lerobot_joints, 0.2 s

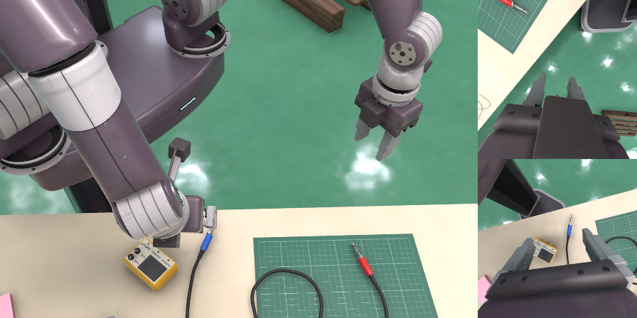R joints -2 14 26 115 30 47 26, 310 -101 126, -29 35 -89, 76 65 1, 94. L joints 7 30 6 104 -1 40 -110, 453 241 136, -2 0 -100, -97 22 2, 44. Torso joints 677. Base. Camera 634 -313 749, -42 46 -78, 73 68 0
{"right_j1.pos": -1.7, "right_j2.pos": 13.7, "right_j3.pos": 25.8, "right_j4.pos": 115.1, "right_j5.pos": 29.8, "right_j6.pos": 46.6, "right_j7.pos": 26.4, "right_grip.pos": 100, "left_j1.pos": 7.3, "left_j2.pos": 29.7, "left_j3.pos": 6.3, "left_j4.pos": 104.5, "left_j5.pos": -0.6, "left_j6.pos": 40.5, "left_j7.pos": -109.7, "left_grip.pos": 47, "t1.pos": 677.5, "forward.pos": 0.0, "left.pos": 0.0, "turn_left.pos": 0.0}

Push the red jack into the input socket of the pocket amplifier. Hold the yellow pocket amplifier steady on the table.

{"right_j1.pos": 4.4, "right_j2.pos": 14.7, "right_j3.pos": 27.7, "right_j4.pos": 115.8, "right_j5.pos": 33.7, "right_j6.pos": 46.7, "right_j7.pos": 23.5, "right_grip.pos": 100, "left_j1.pos": 3.1, "left_j2.pos": 34.0, "left_j3.pos": 6.3, "left_j4.pos": 100.0, "left_j5.pos": -0.2, "left_j6.pos": 40.4, "left_j7.pos": -121.3, "left_grip.pos": 47, "t1.pos": 677.5, "forward.pos": 0.1, "left.pos": 0.0, "turn_left.pos": 0.0}
